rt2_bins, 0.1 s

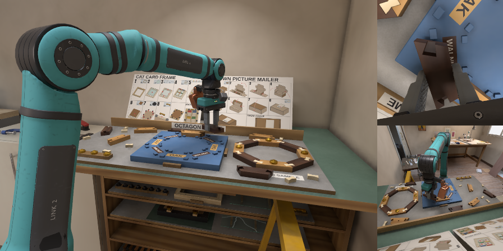R 724 -143 85, 4 -2 -100, -90 44 -4, 35. Base. Camera -138 -461 338, 87 42 -26, 44 -90 1

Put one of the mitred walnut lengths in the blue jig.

0 125 128 126 127 128 123 254 128 128 128
